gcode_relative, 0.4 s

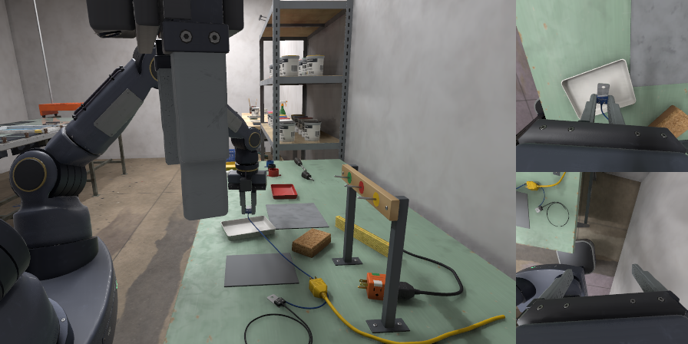R 290 -367 382, 0 0 -100, 0 -100 0, 110. L 539 287 70, 2 3 -100, 90 -44 0, 19. Camera 266 -569 429, 32 91 -26, 94 -34 -1

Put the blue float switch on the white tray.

T2 G91 G1 X-2.4 Y1.3 Z-25.4 A0.0 B0.3 C0.3 S0.2
